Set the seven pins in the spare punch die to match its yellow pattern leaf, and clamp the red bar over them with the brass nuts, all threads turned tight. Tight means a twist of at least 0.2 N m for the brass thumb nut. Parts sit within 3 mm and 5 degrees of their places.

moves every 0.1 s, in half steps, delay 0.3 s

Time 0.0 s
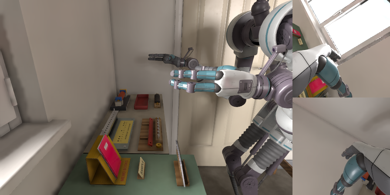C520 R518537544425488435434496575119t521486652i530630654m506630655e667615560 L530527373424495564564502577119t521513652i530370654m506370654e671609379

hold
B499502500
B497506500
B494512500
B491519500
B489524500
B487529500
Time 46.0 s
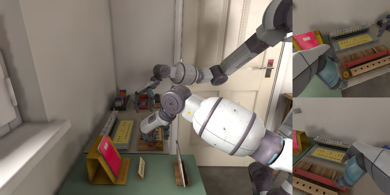C520 R499602481506589456401509505036t521519653i521597655m509554593e628570554 L509607411524590537597476496036t521481654i521403655m509445593e616578328

R525510516
hold
hold
hold
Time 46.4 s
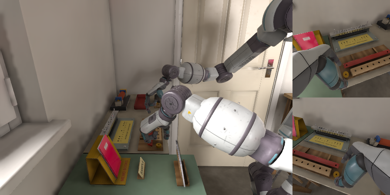C520 R513607490511592462401513505037t521518653i521597655m509554593e636568561 L509607411524590537597476496036t521481654i521403655m509445593e616578328

R498508501500500494500 L501514502
R496516499499500488500 L501528502
R493522496499500480500 L499534502
R490522492498500478500 L499532504
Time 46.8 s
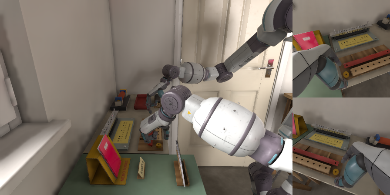C520 R513608490512592462401515505037t521518653i521597655m509554593e635568561 L509607411524590537597476496036t521481654i521403655m509445593e616578328

R491520490500500485500 L501522510
R496520486 L502514514
R502510483 L500504516
R499502482500500500500 L500500516
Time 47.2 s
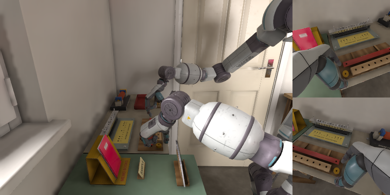C520 R512612489524589461404528505037t521518653i521597655m509554593e628568557 L509614412524590537597476495036t521481654i521403655m509445593e617580330

R490494486 L491494515
R480490489 L481490513i500499500
R476496488 L478496512i500499499
R481506490i501499500 L482506509i501499499
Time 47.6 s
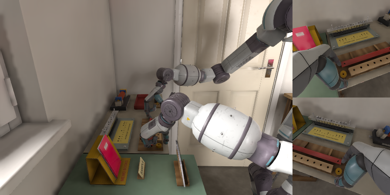C520 R511614487525589461405529506037t521518653i521598655m509554593e627569555 L509614414524590536597476497036t521481654i521403655m509445593e616580332

R490508503 L489508499
R497504513 L496502486
R507502513 L507500486
R512500507 L513500493
